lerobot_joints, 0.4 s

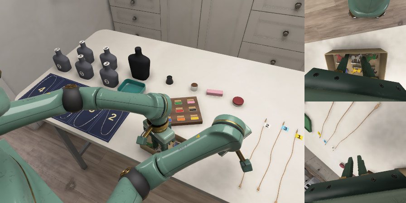R joints 58 -24 32 102 110 122 35, 631 -289 89, 54 -3 -84, -78 36 -51, 14. L joints 83 -4 -76 71 111 -115 98, 495 -88 24, -9 -8 -99, 20 97 -10, 37. Torso joints 228. Camera 199 -340 705, 50 45 -74, 62 -79 -6
{"right_j1.pos": 57.6, "right_j2.pos": -23.7, "right_j3.pos": 31.8, "right_j4.pos": 102.4, "right_j5.pos": 109.6, "right_j6.pos": 122.0, "right_j7.pos": 34.5, "right_grip.pos": 13, "left_j1.pos": 83.3, "left_j2.pos": -3.9, "left_j3.pos": -76.5, "left_j4.pos": 71.0, "left_j5.pos": 111.0, "left_j6.pos": -115.2, "left_j7.pos": 98.1, "left_grip.pos": 34, "t1.pos": 227.9}

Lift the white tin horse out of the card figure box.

{"right_j1.pos": 57.6, "right_j2.pos": -23.7, "right_j3.pos": 31.8, "right_j4.pos": 102.3, "right_j5.pos": 109.6, "right_j6.pos": 121.9, "right_j7.pos": 34.6, "right_grip.pos": 13, "left_j1.pos": 82.8, "left_j2.pos": -3.9, "left_j3.pos": -76.6, "left_j4.pos": 70.8, "left_j5.pos": 110.2, "left_j6.pos": -114.7, "left_j7.pos": 97.7, "left_grip.pos": 34, "t1.pos": 227.9}
